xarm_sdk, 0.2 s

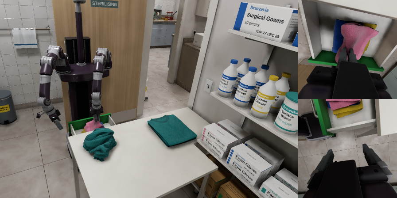R 460 -313 841, -1 35 -94, 100 0 -1, 94. L 472 -32 812, -1 0 -100, -1 -100 0, 11. Base. Camera 1825 -456 1815, -73 49 -48, 51 86 10
right.set_servo_cartesian([459.7, -313.2, 841.2, -179.5, -20.2, 89.7])
right.set_gripper_position(849)
left.set_servo_cartesian([472.4, -32.0, 811.9, 179.9, 0.5, -0.5])
left.set_gripper_position(95)
base.move(0.0, 0.0, 0.0)

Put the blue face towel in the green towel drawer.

right.set_servo_cartesian([459.8, -313.3, 841.1, -179.5, -20.2, 89.7])
left.set_servo_cartesian([471.8, -11.7, 795.2, 180.1, 0.4, -0.2])
left.set_gripper_position(3)
base.move(0.2, 0.1, 0.0)
